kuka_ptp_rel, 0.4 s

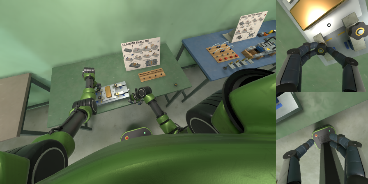R joints -16 -13 108 35 -75 118, 388 -70 111, 0 0 -100, -26 -97 0, 41, tips 0 -30 146, 12 28 146, -12 29 147. L joints 1 33 47 -18 -106 -37, 618 251 93, 12 -9 -99, -81 56 -15, 23, tips 0 21 145, 12 -19 146, -12 -19 146. Torso joints 833. Base. Camera 94 -15 957, 42 -11 -90, -25 -97 0

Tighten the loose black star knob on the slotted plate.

R: GRIP(41.2)
L: PTP_REL {A1 -1.27, A2 -5.89, A3 9.67, A4 -9.44, A5 19.36, A6 -43.23}
L: GRIP(8.2)
